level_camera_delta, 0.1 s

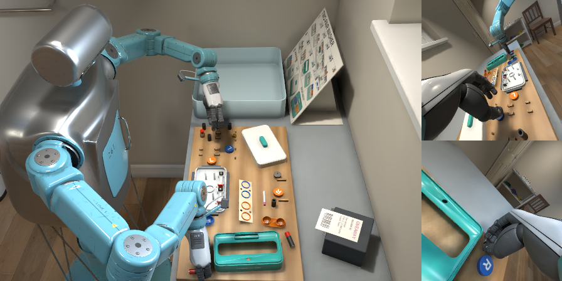R -71 1029 601, 0 100 0, 6 0 -100, 9, tips 15 33 124, 23 57 125, 6 57 125. L -39 937 1091, -1 97 -25, -37 23 90, 30, tips 15 -24 124, 23 -69 125, 6 -69 125. Base. Camera 1067, -3 68 73, 100 5 0

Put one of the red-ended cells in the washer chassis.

R499498499500500500491t502516495i499494498m500493497 L500500500500500500501t500500500i500500499m500500500 B500500500
